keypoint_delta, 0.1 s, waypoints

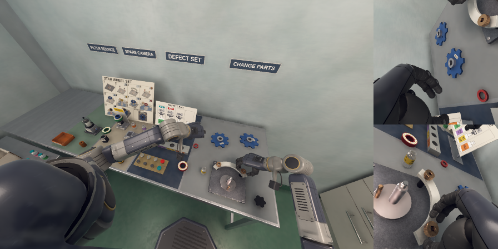R 292 624 262, -2 100 1, -74 -2 67, 36, tips 14 21 124, 24 72 125, 7 72 125, -10 40 63, -21 39 58. L 38 523 411, -8 83 56, -99 0 -14, 35, tips 15 -22 125, 24 -72 125, 7 -72 125, -10 -40 66, -21 -39 60. Base. Camera 1576, 0 73 68, 100 0 0

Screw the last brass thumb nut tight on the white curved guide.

R512503498485504531467494473t501500500i500500500m499499500r500500502l500500501 L500500500t500500500m500500500r500501499l500500500 B500500500
